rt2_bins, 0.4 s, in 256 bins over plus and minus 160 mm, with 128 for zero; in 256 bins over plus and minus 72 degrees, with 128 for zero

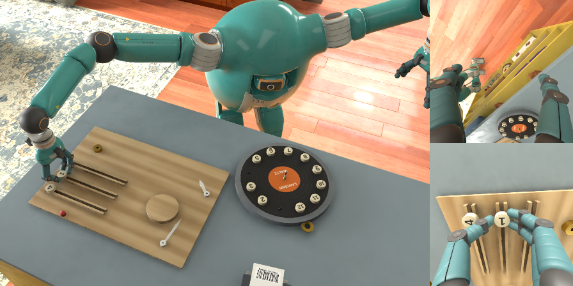R 318 -745 33, 0 0 -100, -80 61 0, 21, tips 0 -20 145, 12 18 147, -12 18 147. L 370 382 186, 0 0 -100, 100 -2 0, 126, tips 0 75 145, 12 -74 147, -12 -74 146. Base. Camera 1119 -456 986, -64 16 -75, 24 97 0

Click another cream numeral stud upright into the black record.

0 128 128 139 128 128 128 248 128 134 125 128 125 126 128 125 126 128 128 128 128 128 128 0 128 128 128 128 128 128 128 128 128 128 128 128
